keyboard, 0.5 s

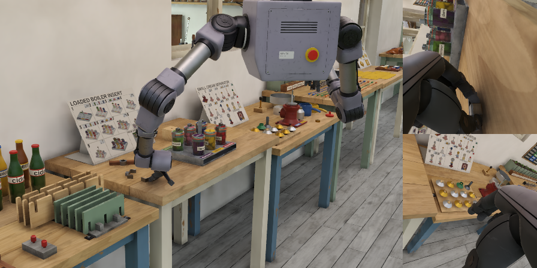R 526 392 2199, -1 100 6, -19 -6 98, 96, tips 15 -12 123, 26 105 124, 5 106 125, -16 106 122, -40 102 103. L -177 693 1777, -55 71 45, -49 16 -86, 5, tips 14 -31 124, 21 -58 125, 5 -44 71, -11 -41 63, -27 -38 57. Base. Camera 709, 0 28 96, 100 -2 0

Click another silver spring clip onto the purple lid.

L> r16 i2 q2 x5 index 0 1 0 middle 0 0 -5 ring 0 -1 -5 little 0 -1 -3
